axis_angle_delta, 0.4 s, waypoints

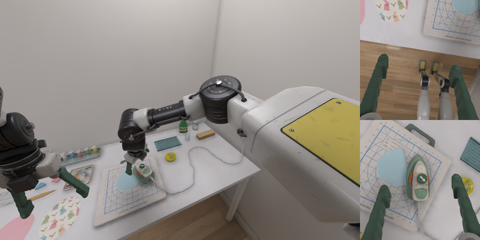R 720 -12 182, 48 4 -88, 58 -76 29, 124. L 548 224 284, 0 0 -100, 0 -100 0, 124. Camera 213 -36 674, 81 -35 -48, -39 -92 0

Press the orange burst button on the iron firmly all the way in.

done
